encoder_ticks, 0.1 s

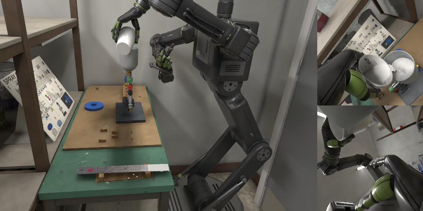R joints 64 54 -124 130 54 71 131, 246 -76 346, -21 31 93, 63 77 -12, 96, tips 15 -12 123, 23 105 124, 6 107 125, -10 40 66, -21 39 59. L joints 116 11 -85 102 80 -89 76, 429 -61 383, 1 7 -100, -97 25 1, 67, tips 15 -9 124, 20 -92 126, 4 -91 125, -12 -90 122, -27 -86 109. Torso joints 456. Base. Camera 477 998 534, -17 -90 -40, -98 17 4
2773,2657,641,3532,2665,2851,3539,96,15,-12,123,23,105,124,6,107,125,-10,40,66,-21,39,59,3365,2172,1077,3204,2963,1033,2911,67,15,-9,124,20,-92,126,4,-91,125,-12,-90,122,-27,-86,109,456,0,0,2048

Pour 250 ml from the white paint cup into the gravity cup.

2773,2657,641,3532,2665,2851,3539,96,15,-12,123,24,105,124,5,107,125,-10,40,66,-22,39,59,3366,2172,1077,3204,2963,1033,2911,52,17,-43,117,20,-76,126,4,-77,124,-12,-87,122,-27,-86,109,456,0,0,2048
